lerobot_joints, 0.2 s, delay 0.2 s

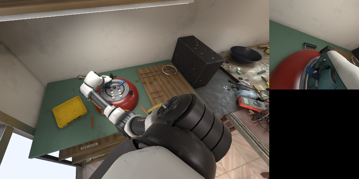R joints 26 2 74 -31 -82 62, 540 -338 103, 0 0 -100, 45 -89 0, 17, tips 17 24 106, 17 69 108, 6 43 74, -10 40 66, -21 39 60. Torso joints 455. Base. Head -51 51. Camera 40 -63 732, 40 -49 -78, -78 -63 0
{"j1.pos": 25.7, "j2.pos": 2.1, "j3.pos": 74.5, "j4.pos": -30.9, "j5.pos": -82.2, "j6.pos": 62.2, "grip.pos": 17, "thumb_x.pos": 17.2, "thumb_y.pos": 24.4, "thumb_z.pos": 106.1, "index_x.pos": 17.3, "index_y.pos": 68.8, "index_z.pos": 107.8, "middle_x.pos": 6.2, "middle_y.pos": 43.3, "middle_z.pos": 73.8, "ring_x.pos": -9.8, "ring_y.pos": 40.3, "ring_z.pos": 65.7, "little_x.pos": -21.4, "little_y.pos": 39.1, "little_z.pos": 59.8, "t1.pos": 455.0, "forward.pos": 0.0, "left.pos": 0.0, "turn_left.pos": 0.0, "pan.pos": -51.0, "tilt.pos": 50.9}

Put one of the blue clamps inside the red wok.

{"j1.pos": 25.5, "j2.pos": 2.0, "j3.pos": 74.2, "j4.pos": -31.0, "j5.pos": -81.8, "j6.pos": 62.5, "grip.pos": 10, "thumb_x.pos": 17.2, "thumb_y.pos": 29.4, "thumb_z.pos": 106.1, "index_x.pos": 17.3, "index_y.pos": 63.8, "index_z.pos": 107.8, "middle_x.pos": 6.2, "middle_y.pos": 43.7, "middle_z.pos": 73.4, "ring_x.pos": -9.8, "ring_y.pos": 40.3, "ring_z.pos": 65.6, "little_x.pos": -21.0, "little_y.pos": 39.1, "little_z.pos": 59.3, "t1.pos": 455.0, "forward.pos": -0.1, "left.pos": 0.0, "turn_left.pos": 0.0, "pan.pos": -51.0, "tilt.pos": 50.9}
